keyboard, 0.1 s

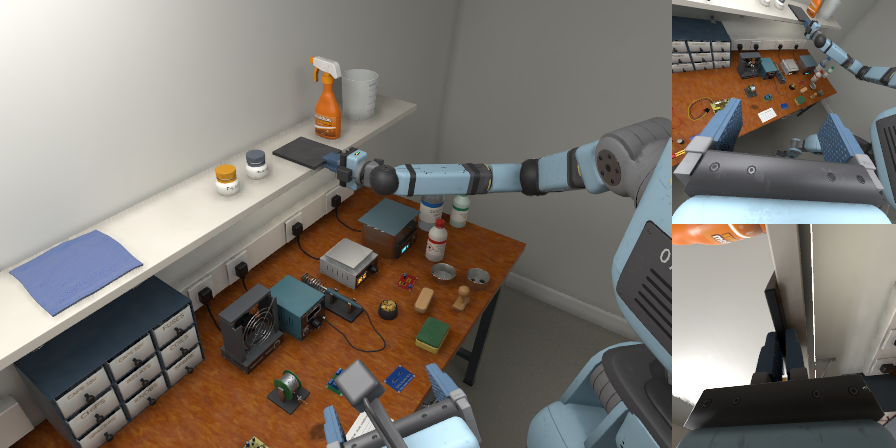R -8 601 1129, -80 0 60, 0 100 0, 9. L 54 395 254, -16 39 91, 93 -25 28, 94. Camera 1027, 1 58 81, 100 -1 0

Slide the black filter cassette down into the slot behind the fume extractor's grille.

R> d2 r5 s2 x9
